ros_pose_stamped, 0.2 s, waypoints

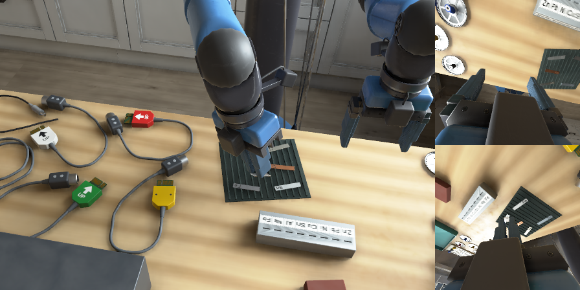R 607 -43 91, -2 29 -96, -63 -75 -21, 10. L 534 161 100, 0 0 -100, 0 -100 0, 94. Camera 1044 -91 609, -68 -4 -74, -8 100 3
right_pose: {position: {x: 0.6071, y: -0.0434, z: 0.0910}, orientation: {x: -0.934, y: 0.328, z: 0.059, w: 0.132}}
right_gripper: {position: 0.0096}
left_pose: {position: {x: 0.5341, y: 0.1610, z: 0.0997}, orientation: {x: -1.000, y: 0.000, z: 0.000, w: 0.000}}
left_gripper: {position: 0.0940}

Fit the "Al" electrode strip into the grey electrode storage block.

right_pose: {position: {x: 0.6353, y: -0.0236, z: 0.0960}, orientation: {x: -0.960, y: 0.256, z: -0.060, w: 0.093}}
right_gripper: {position: 0.0091}
left_pose: {position: {x: 0.5345, y: 0.1610, z: 0.0993}, orientation: {x: -1.000, y: 0.000, z: 0.000, w: 0.000}}
